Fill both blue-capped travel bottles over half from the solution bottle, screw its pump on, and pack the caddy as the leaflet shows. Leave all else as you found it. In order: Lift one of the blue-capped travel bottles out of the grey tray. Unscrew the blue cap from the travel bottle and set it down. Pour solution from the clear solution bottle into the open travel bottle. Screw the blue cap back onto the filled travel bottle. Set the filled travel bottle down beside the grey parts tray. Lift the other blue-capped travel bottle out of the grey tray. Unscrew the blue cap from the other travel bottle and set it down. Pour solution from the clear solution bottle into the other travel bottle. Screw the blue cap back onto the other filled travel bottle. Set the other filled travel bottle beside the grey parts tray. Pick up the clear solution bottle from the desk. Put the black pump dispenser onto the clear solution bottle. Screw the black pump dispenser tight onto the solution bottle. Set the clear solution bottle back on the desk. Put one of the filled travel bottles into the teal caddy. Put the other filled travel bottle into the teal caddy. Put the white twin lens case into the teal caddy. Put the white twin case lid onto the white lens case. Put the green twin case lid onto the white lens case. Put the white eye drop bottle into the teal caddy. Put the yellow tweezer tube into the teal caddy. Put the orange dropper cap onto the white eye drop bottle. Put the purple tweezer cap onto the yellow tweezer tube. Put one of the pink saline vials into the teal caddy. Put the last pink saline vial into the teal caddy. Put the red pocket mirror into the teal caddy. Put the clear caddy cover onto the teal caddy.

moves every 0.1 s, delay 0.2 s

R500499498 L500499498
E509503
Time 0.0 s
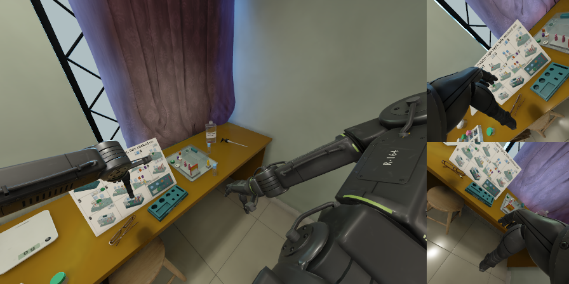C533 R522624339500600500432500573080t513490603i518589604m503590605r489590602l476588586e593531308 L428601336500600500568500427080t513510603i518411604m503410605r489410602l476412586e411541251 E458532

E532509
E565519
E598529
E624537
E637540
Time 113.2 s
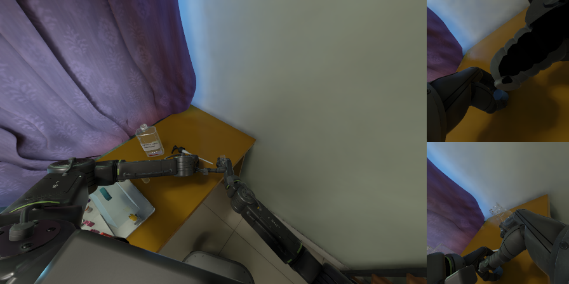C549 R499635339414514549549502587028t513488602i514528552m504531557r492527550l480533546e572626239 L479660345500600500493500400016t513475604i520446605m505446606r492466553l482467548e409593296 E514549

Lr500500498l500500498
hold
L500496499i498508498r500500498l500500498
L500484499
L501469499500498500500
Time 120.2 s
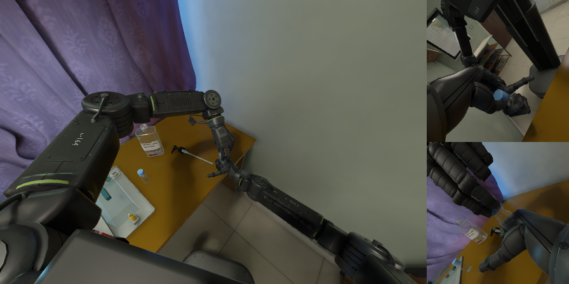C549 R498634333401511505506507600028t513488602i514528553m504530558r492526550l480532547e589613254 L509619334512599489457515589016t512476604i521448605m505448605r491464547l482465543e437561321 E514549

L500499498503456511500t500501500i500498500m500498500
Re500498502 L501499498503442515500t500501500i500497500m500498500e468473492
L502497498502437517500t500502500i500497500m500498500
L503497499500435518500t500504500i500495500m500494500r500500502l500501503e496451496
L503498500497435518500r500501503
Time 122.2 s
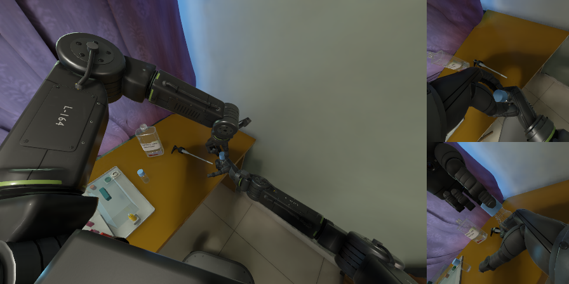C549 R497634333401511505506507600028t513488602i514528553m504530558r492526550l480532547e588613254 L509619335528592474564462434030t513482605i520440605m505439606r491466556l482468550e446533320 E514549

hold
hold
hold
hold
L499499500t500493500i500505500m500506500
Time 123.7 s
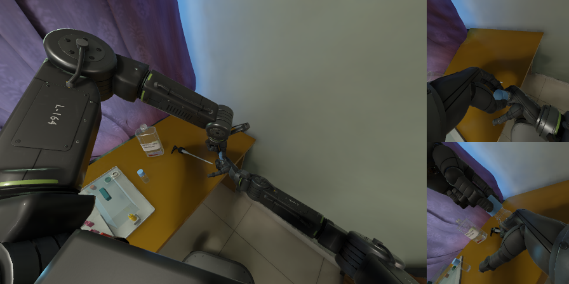C549 R498634333401512505506508600028t513488602i515528554m504531558r492526550l480532547e589613254 L509619335519593469523465409017t513475604i520445605m505445605r491466552l482467547e440533319 E514549

L501499498509568491500r500500498l500499498
L501499498509566491500
L502499498509565491500e483528499
L502499498509566491500t500484494r500499498l500499499
L501499498509567491500
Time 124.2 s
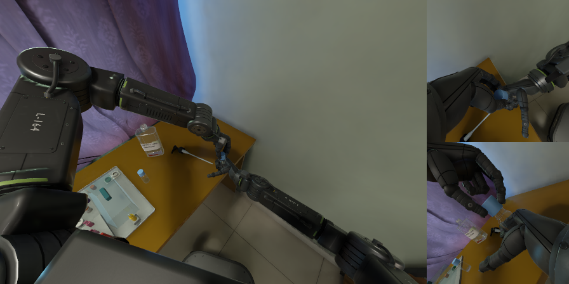C549 R497634333401511505506507600028t513488602i515528553m504531558r492526550l480532547e589613254 L509619335496597475423481440017t513475604i520445605m505444605r492466549l482466544e425541317 E514549

L500499498508567491500
L500499497508568491500
L500499497508568491500e522527507
L500500497508568491500e531515509
L500500497509568491500e536500510
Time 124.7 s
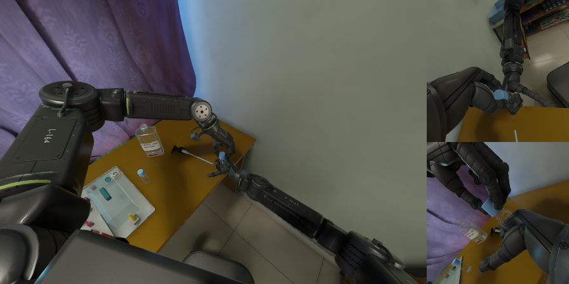C549 R498634333401511505506508600028t513488602i515528553m504531558r492526550l480532547e589613254 L509619335492599493403494524017t513475604i520445605m506444605r492465548l482465543e425555318 E514549

L499500497509568492500e541483510
L499499497509568492500e546468508
L499499498509568493500e547460504
L498499499510568493500e544464501
L498499500510565493500e538469498
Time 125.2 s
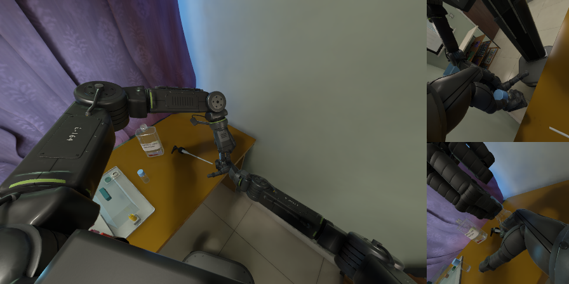C549 R497635333401511505506507600028t513488602i514528553m504531558r492526550l480532547e588613254 L509620334508599508471495596017t513475604i520445605m505445605r492465548l482465543e439554322 E514549

L498499500507547495500
hold
hold
hold
R500500499
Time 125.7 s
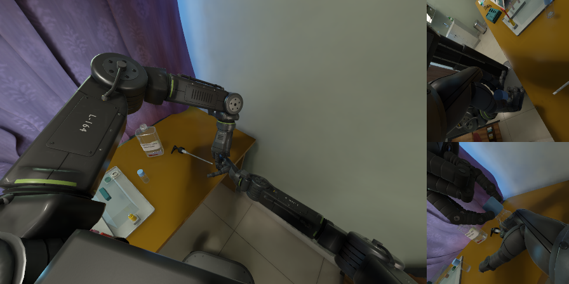C549 R497634333401511505506507600028t513488602i514528553m504531558r492526550l480532547e588613254 L509619335523597506548483586017t513475604i520445605m506445605r492465548l482465543e452542322 E514549

hold
hold
Lt500491498i500505499m500504499r500499500
L499499499500496500500t500499500i500501500m500501500r500500499
L500499498500478501500t500501500i500499500m500499500r500501500e492496499
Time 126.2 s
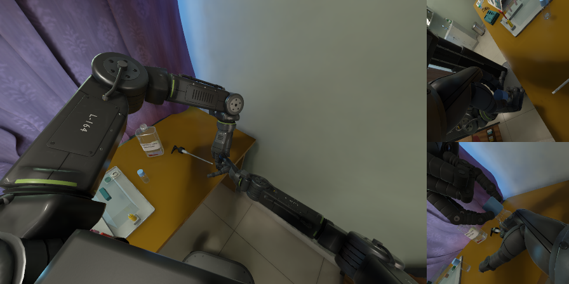C549 R497634333401512505506507600028t513488602i515528553m504531558r492526550l480532547e589613254 L509619335523597506549483585017t513475604i520445605m506445605r492465548l482465543e452542322 E514549

L500499498500459502500t500501500i499498500m500498500r500501500
L501498498498445504500t500501500i500497500m500497500
L501498499494439506500t501502500i500497500m500497500
L501498499492437506500t501504500i500497500m500497500e469516500
L501499500491437506500r500500502l500500501
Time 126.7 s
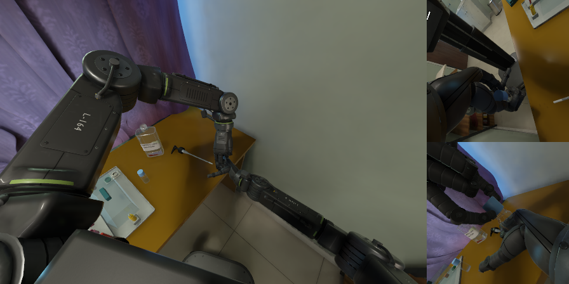C549 R498634333401511505506507600028t513488602i515528553m504531558r492526550l480532547e588613254 L509619335515598515504485599023t512478605i520442605m506442605r492466548l482465543e446541322 E514549

L501499500491437506500t500502500r500499504e468513497
L501499500491437506500r500500504l501502504
L501499500491437506500l500501503
L501499501491437506500r500500502e482489494
L500499501492437506500t500501500r500500502l500500501e486486494
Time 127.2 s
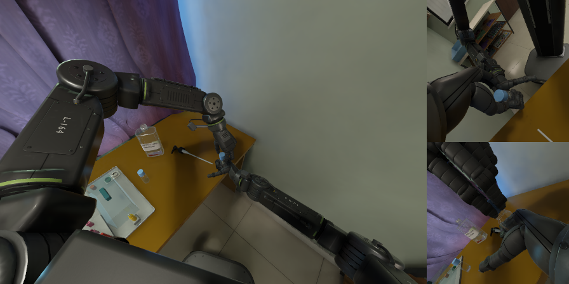C549 R498634333401511505506507600028t513488602i515528553m504531558r492526550l480532547e589613254 L509619335495600507427491568029t513481605i520440605m506439605r492465551l482466545e435544320 E514549

L500499500492437506500l500500501e488486494
L500499500492438506500r500500502l500500501e492487495
L500499500491438506500l500500501e494494497
L500499500491437506500r500500502l501501502e497505500
L500499501492437506500
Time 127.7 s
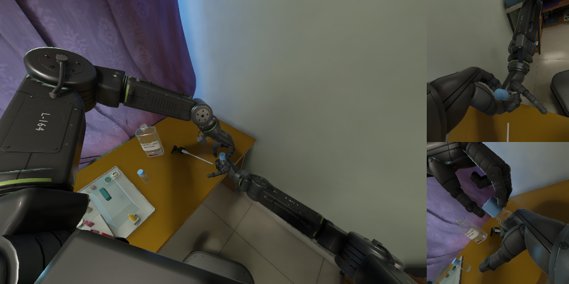C549 R498634333401511505506507600028t513488602i515528553m504531558r492526550l480532547e589613254 L508619335488598484403485481030t513482605i520440605m506439605r492466554l481467548e429538318 E514549

L500499501493436506500
L500499501493437507500
L499499500492436507500
L498500499492437507500
L498500499492437507500e527497505
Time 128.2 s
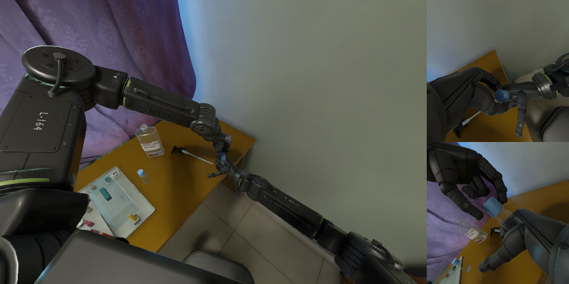C549 R498634333401511505506507600028t513488602i515528553m504531558r492526550l480532547e589613254 L509619335504594466460470413030t513482605i520440605m506439605r492466556l482468550e430538318 E514549

L498500498492437508500e532493504
L498500498491437508500e533493503
L498499497492441508500e531494502
L499499497494458506500
Le513497500
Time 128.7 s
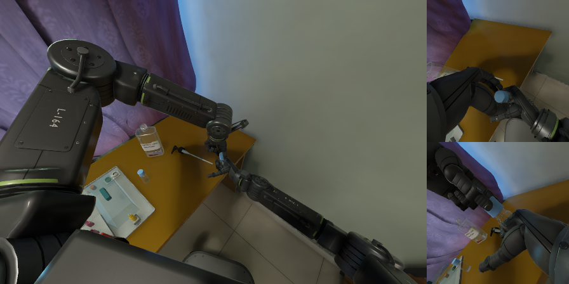C549 R498634333401511505506507600028t513488602i515528553m504531558r492526550l480532547e589613254 L509619335528591470550459423030t513482605i520440605m506439605r492466556l482468550e441536320 E514549

hold
hold
L500499499500500500500
Lt500497500i500503500m500503500
L500500499500501500500t500491500i500509500m500509500
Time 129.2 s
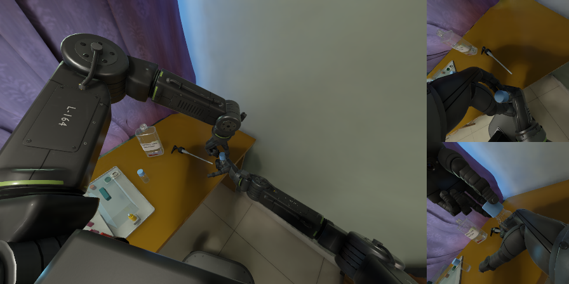C549 R498634333401511505506507600028t513488602i515528553m504531558r492526550l480532547e589613254 L509619335533591476576459449030t513482605i520440605m506439605r492466556l482468550e447534320 E514549

L500501499500502500500t500497500i500502500m500502500
L500501499500503500500t500492498i500504499m500504498r500500499
L500500499501508499500t501486496i499506498m499505497r500500497l500500498
L500500500504526497500t501482494i499509497m499508497l501500498
L501500500507547494500t501484495l501500498e482498498
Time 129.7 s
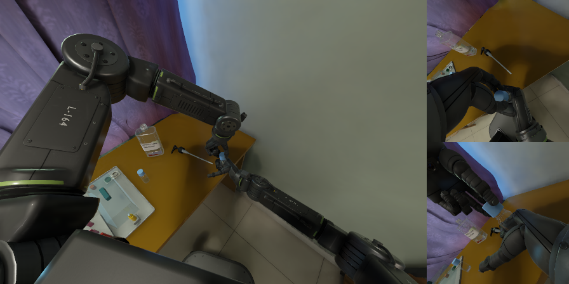C549 R498634333401511505506507600028t513488602i515528553m504531558r492526550l480532547e589613254 L509619335533591475575459448021t513478605i520444605m506444605r492466556l482468550e447534320 E514549

L501500500509561492500t501484495m500508498r500500498l501500498
L501499499509566492500r500500498l500500498e473502497
L502499499509567492500r500500498l500500498
L502500498509567492500r500500498l500500498
L502500498509568491500e469517496
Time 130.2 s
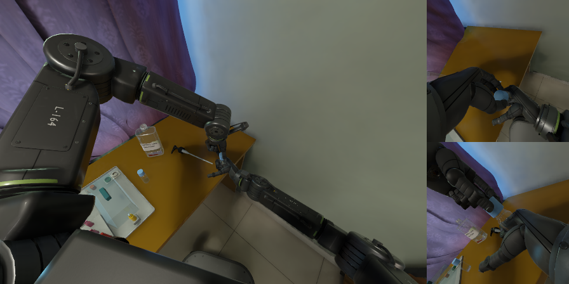C549 R498634333401511505506508600028t513488602i515528553m504531558r492526550l480532547e589613254 L509619335520592466522462410018t514476604i520446605m505445605r492466552l483467546e439534319 E514549

L501500498509568491500m500507497r500500498l500499499
L501500497509568491500
L501499497510567491500
L502500497509567491500t499484495r500499498l500499499
L501500497509567491500
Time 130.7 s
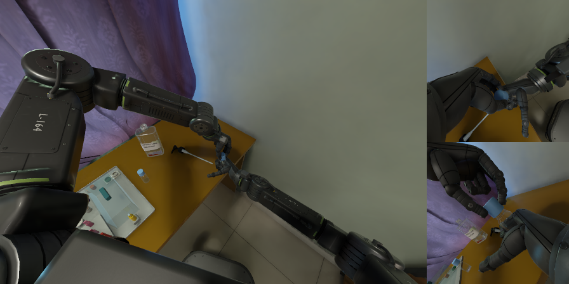C549 R497634333401511505506507600028t513488602i515528553m504531559r492526550l480532547e589613254 L509619335494596473422478442018t514476604i520446605m505445605r492466549l482467544e426542318 E514549

L500500497508568491500e504535504
L500500497508568491500
L500500497508568491500r499499499l500499499
L500500496509568492500e525513507
L499500497509568492500e529505507
